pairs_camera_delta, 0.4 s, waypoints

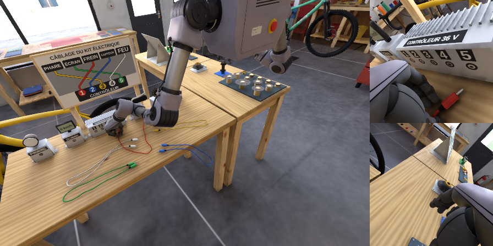R 289 -461 1253, 6 78 62, -57 -49 66, 96, tips 15 -12 123, 26 105 124, 5 106 125, -16 106 122, -40 102 103. L -398 62 1008, 7 76 65, 100 -5 -6, 22, tips 15 -28 124, 22 -66 125, 5 -65 125, -11 -40 66, -27 -38 60. Base. Camera 672, -7 -77 -63

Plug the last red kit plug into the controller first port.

R: position x=+0 y=+0 z=+0 | L: position x=-1 y=-13 z=+0 rotation rx=+0.0 ry=+0.5 rz=+0.1 grip=+1 thumb thumb_x=+0 thumb_y=+0 thumb_z=+0 index index_x=+0 index_y=-1 index_z=+0 middle middle_x=+0 middle_y=+0 middle_z=+0 ring ring_x=+0 ring_y=+0 ring_z=+0 little little_x=+0 little_y=+1 little_z=+0 | base forward=+0 left=+0 turn_left=+0.0
